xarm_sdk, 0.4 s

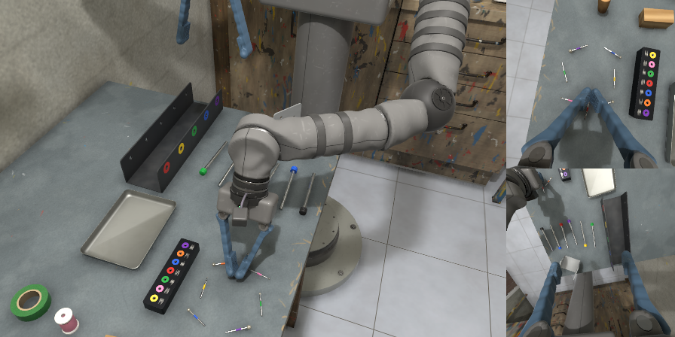R 400 -116 311, 0 0 -100, 2 -100 0, 124. L 672 63 20, 42 4 -91, 9 -100 0, 0. Camera 1042 263 686, -66 -30 -69, -42 91 0
right.set_servo_cartesian([399.6, -115.5, 311.4, 180.0, 0.0, 1.1])
right.set_gripper_position(850)
left.set_servo_cartesian([672.2, 63.0, 20.1, 179.9, -24.8, 5.1])
left.set_gripper_position(0)

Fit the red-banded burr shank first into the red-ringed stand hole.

right.set_servo_cartesian([399.6, -115.4, 311.4, 180.0, 0.0, 1.1])
left.set_servo_cartesian([639.2, 64.0, 8.3, 179.9, -24.8, 6.5])
left.set_gripper_position(3)
